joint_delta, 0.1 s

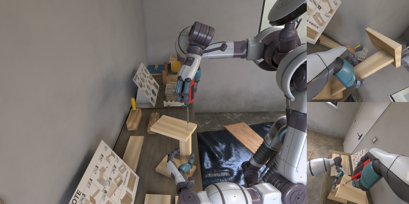R joints 100 8 -65 109 69 -87 39, 506 259 1311, 3 -2 -100, 54 84 1, 36, tips 21 28 153, 29 83 154, 6 85 155. L joints 18 19 17 91 107 -95 11, 526 253 985, -45 -89 -1, -89 45 -1, 48, tips 22 -24 153, 30 -93 154, 6 -93 154. Torso joints 544. Base. Camera 531 980 1704, 15 -86 -49, -99 -12 -9

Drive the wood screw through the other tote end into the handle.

R499500499500499500500485t504541486i500473491m501485495 L499500500501499501501486t504459488i500528493m500515496 B500500500
